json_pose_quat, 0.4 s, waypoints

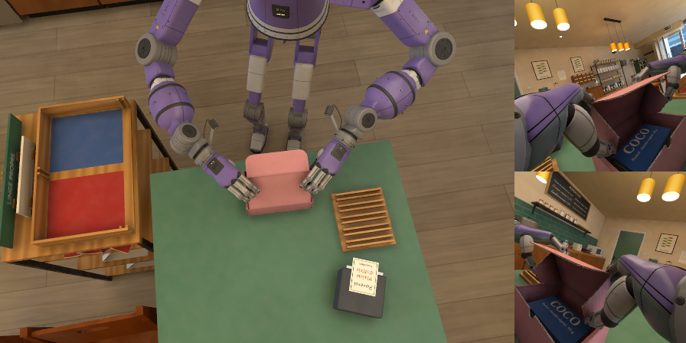R 573 11 961, 12 64 -76, 59 57 57, 49, tips 15 15 125, 21 80 125, 4 79 125, -13 79 122. L 521 169 963, 47 -45 -76, -82 11 -56, 49, tips 15 -15 124, 21 -79 125, 4 -78 126, -12 -79 122. Base. Camera 888 125 2005, -33 -9 -94, -20 98 -2
{"right": {"position": [0.573, 0.011, 0.961], "rotation": [0.055, -0.313, -0.884, -0.341], "gripper": 0.049, "thumb": [0.015, 0.015, 0.125], "index": [0.021, 0.080, 0.125], "middle": [0.004, 0.079, 0.125], "ring": [-0.013, 0.079, 0.122]}, "left": {"position": [0.521, 0.169, 0.963], "rotation": [0.050, -0.575, 0.742, -0.341], "gripper": 0.049, "thumb": [0.015, -0.015, 0.124], "index": [0.021, -0.079, 0.125], "middle": [0.004, -0.078, 0.126], "ring": [-0.012, -0.079, 0.122]}, "base": [0.000, 0.000, 0.000]}

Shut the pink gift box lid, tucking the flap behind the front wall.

{"right": {"position": [0.565, 0.010, 0.949], "rotation": [0.045, -0.301, -0.884, -0.354], "gripper": 0.047, "thumb": [0.016, 0.016, 0.125], "index": [0.020, 0.077, 0.126]}, "left": {"position": [0.513, 0.166, 0.952], "rotation": [0.069, -0.562, 0.746, -0.350], "gripper": 0.048, "thumb": [0.016, -0.016, 0.124], "middle": [0.004, -0.078, 0.125]}}
